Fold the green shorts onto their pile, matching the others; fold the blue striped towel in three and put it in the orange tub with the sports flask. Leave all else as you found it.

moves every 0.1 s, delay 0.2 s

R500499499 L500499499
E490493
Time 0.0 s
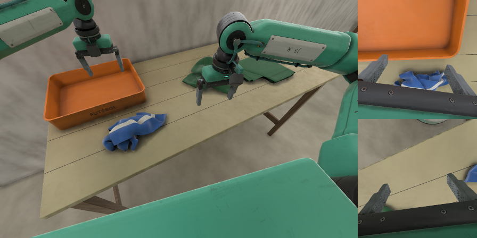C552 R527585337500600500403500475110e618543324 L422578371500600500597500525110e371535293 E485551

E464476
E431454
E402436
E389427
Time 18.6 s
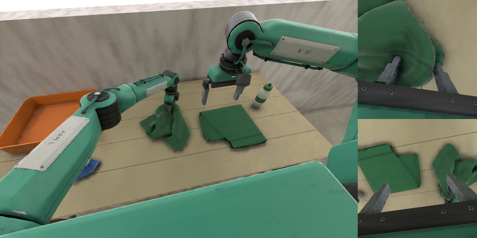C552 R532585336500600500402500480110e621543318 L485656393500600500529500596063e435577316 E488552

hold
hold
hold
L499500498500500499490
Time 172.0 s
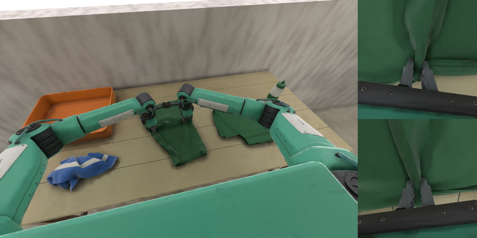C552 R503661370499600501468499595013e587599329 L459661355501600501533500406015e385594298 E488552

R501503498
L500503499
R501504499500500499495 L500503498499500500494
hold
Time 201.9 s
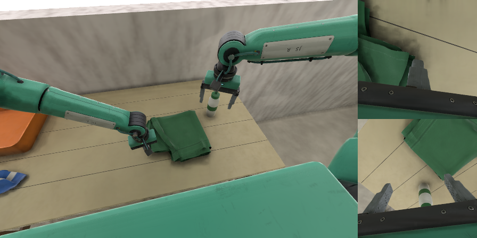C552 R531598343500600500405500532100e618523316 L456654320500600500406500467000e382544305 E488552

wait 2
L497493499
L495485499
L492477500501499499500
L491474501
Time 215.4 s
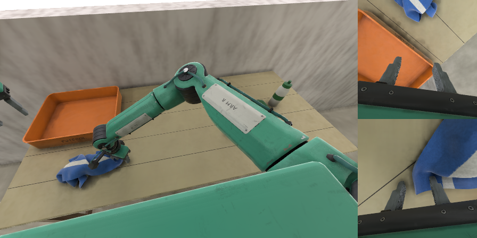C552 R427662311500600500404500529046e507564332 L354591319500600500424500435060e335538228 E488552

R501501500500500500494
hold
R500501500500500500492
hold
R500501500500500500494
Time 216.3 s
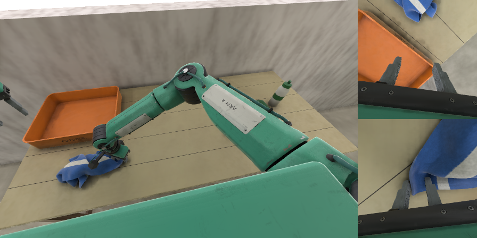C552 R426662312500600500404500529022e506564332 L354591319500600500424500435060e335538228 E488552

R499501500
R500501500500500500494
R499501500
R499502500500500500496
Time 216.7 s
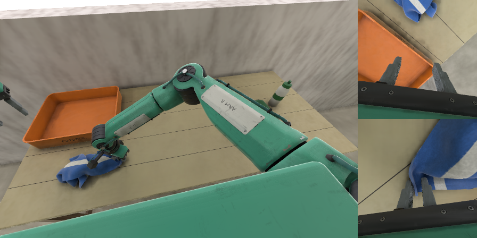C552 R425662312500600500404500529016e506565331 L354591319500600500424500435060e335538228 E488552

hold
R500501500
R499501500
R499501500
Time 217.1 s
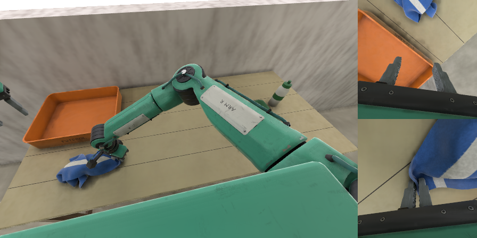C552 R424662312500600500404500529007e505565331 L354590320500600500424500435060e335538228 E488552

R499501500
hold
hold
hold
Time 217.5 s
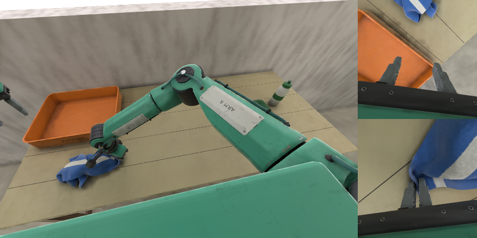C552 R424662312500600500404500529007e505565331 L354591319500600500424500435060e335538228 E488552

hold
R501489499500501500500
R501478499500502500500
R501466500500504500495
R502459500500505500500
R503455502500507500500
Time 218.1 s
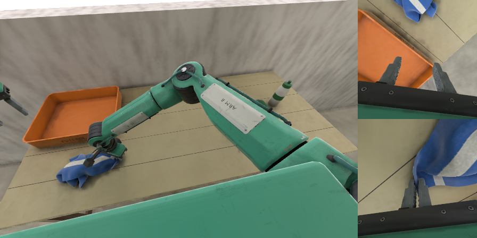C552 R424658312500600500405500530006e506562331 L354591319500600500424500435060e335538228 E488552

R504455502500509500500
R506455504500510500500
R508455507500511499500
R510455508499510499500
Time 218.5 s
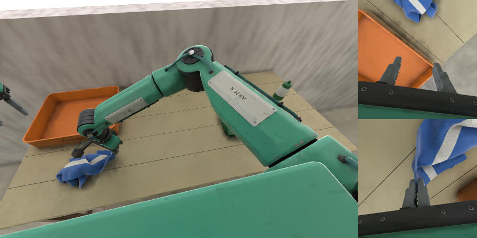C552 R424640313500600500408500540003e509551333 L354590319500600500424500435060e335538228 E488552

R511455509499510500500
R512456509500510500500
R512457510500510500500e514473501
R513457510500510500500e515473500
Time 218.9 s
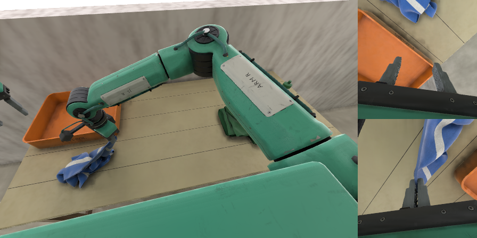C552 R428621316500600499415500553003e516540336 L354591319500600500424500435060e335538228 E488552

R513458511500510500500
R513459511500510499500
R513459511500510499500
R514461511500509500500
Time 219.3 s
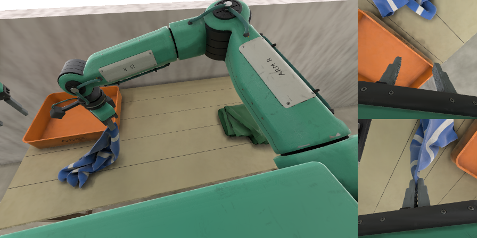C552 R433603321500600500424500565003e523529336 L354591319500600500424500435060e335538228 E488552

R515460512500508500500
R516460513500508500500
R516461513500509500500
R517462513500509500500
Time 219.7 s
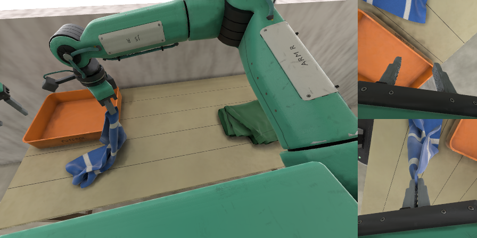C552 R438586326500600499433501574003e530520336 L354590319500600500424500435060e335538228 E488552

R518462514501509500500
R520462515501508500500
R520462516500508500500e516482494
R521463517500509499500
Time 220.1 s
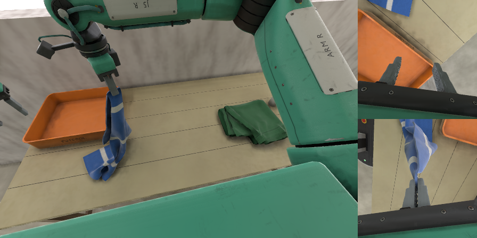C552 R445570332500600500443500582003e538513334 L354590319500600500424500435060e335538228 E488552

R522463517500509499500
R523464517500508500500
R524464518500508500500
R524465519500509500500
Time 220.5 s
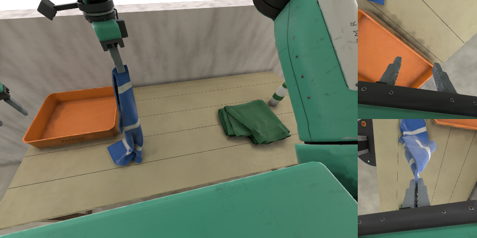C552 R453554340500600500453501588003e546506332 L354590319500600500424500435060e335538228 E488552

R525465519500509500500
R526465519501508500500
R527466520501508500500
R527466521500509500500
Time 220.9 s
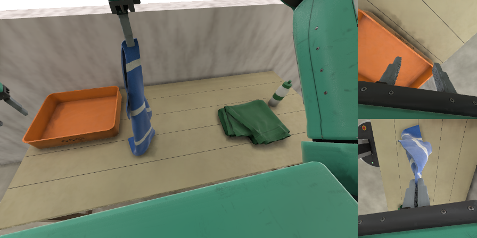C552 R463540348500600499465501594003e553501330 L354590319500600500424500435060e335538227 E488552

R527468521500509500500e507490493
R522475516500507499500e504490493
R516483510501504499500e501490493
R508491505501502500500e499494495
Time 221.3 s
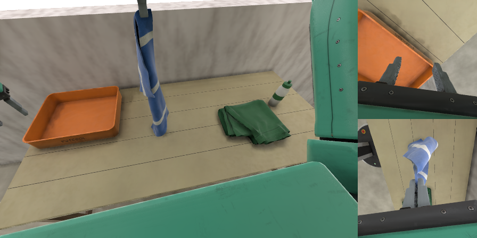C552 R474526357500600499476501597003e558497327 L354590319500600500424500435060e335538227 E488552

R504496501
hold
hold
hold
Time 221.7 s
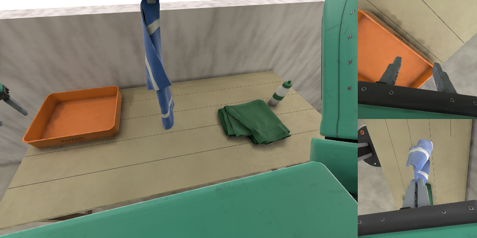C552 R478521360500600500480500598003e559494325 L354590319500600500424500435060e335538227 E488552

hold
hold
hold
hold
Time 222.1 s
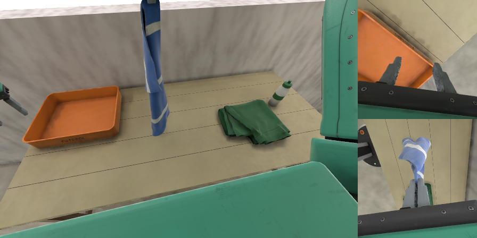C552 R478521360500600500480500598003e560494324 L354590319500600500424500435060e335538227 E488552

R501499499500501500500
hold
hold
hold
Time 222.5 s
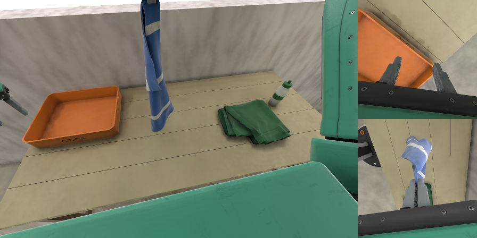C552 R478521360500600500480500598003e559494324 L354590319500600500424500435060e335538227 E488552

hold
hold
hold
hold
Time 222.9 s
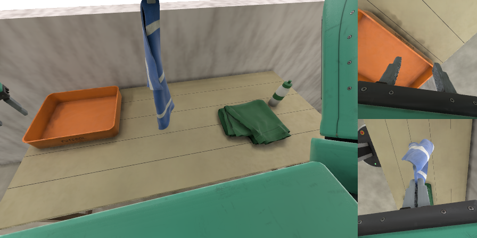C552 R477521360500600500481500598003e559494324 L354590319500600500424500435060e335538227 E488552

hold
hold
hold
hold
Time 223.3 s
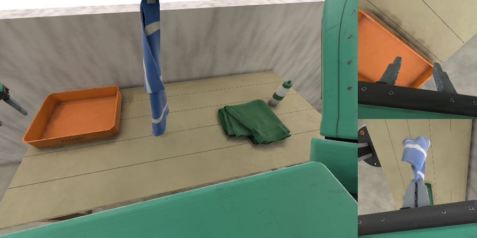C552 R477521360500600500481500598003e559494324 L354590319500600500424500435060e335538227 E488552

hold
hold
hold
hold
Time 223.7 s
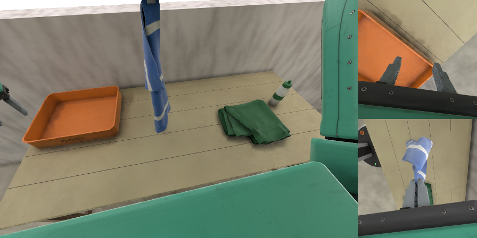C552 R477521360500600500481500598003e559494324 L354590319500600500424500435060e335538227 E488552

hold
hold
hold
hold
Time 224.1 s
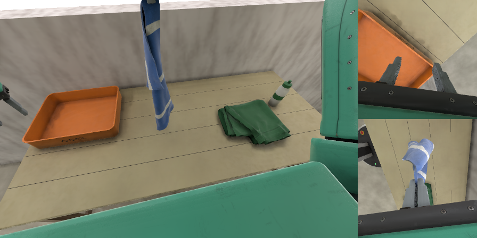C552 R477521360500600500481500598003e559494324 L354590319500600500424500435060e335538227 E488552

hold
hold
hold
hold
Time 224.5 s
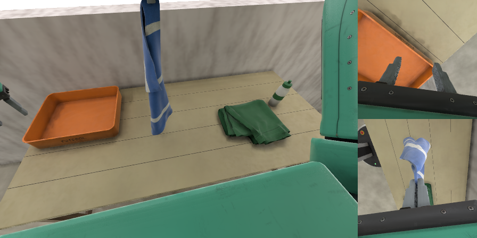C552 R477521360500600500481500598003e559494324 L354590319500600500424500435060e335538227 E488552

hold
hold
hold
hold
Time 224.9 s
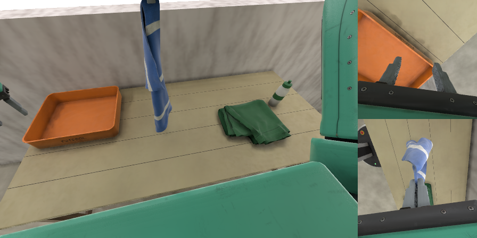C552 R477521360500600500481500598003e559494324 L354590319500600500424500435060e335538227 E488552

hold
hold
hold
hold
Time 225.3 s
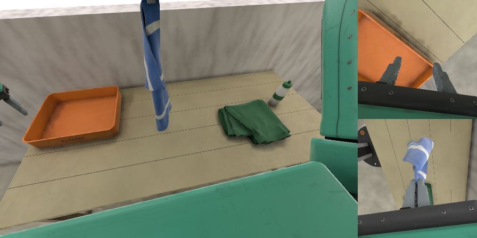C552 R477521360500600500481500598003e559494324 L354590319500600500424500435060e335538227 E488552

hold
hold
hold
hold
